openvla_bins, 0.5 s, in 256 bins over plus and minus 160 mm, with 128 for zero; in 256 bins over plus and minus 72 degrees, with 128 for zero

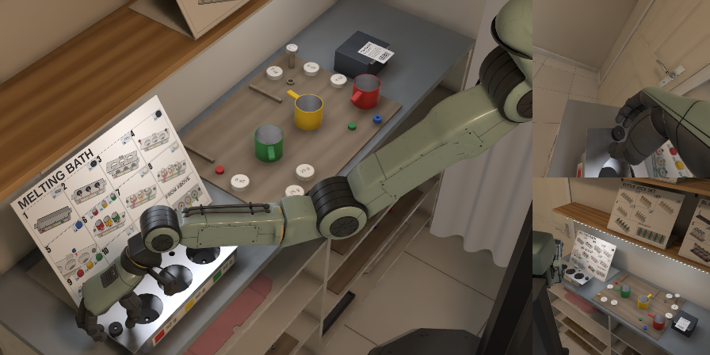R -305 300 1573, 0 69 72, -93 26 -25, 40, tips 19 26 148, 30 85 150, 8 86 150, -14 49 79. Base. Camera 1422, 0 -69 -72

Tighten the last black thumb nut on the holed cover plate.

128 128 128 128 128 128 31 128 140 128 128 119 128 128 119 128 128 128 128 128 128 128
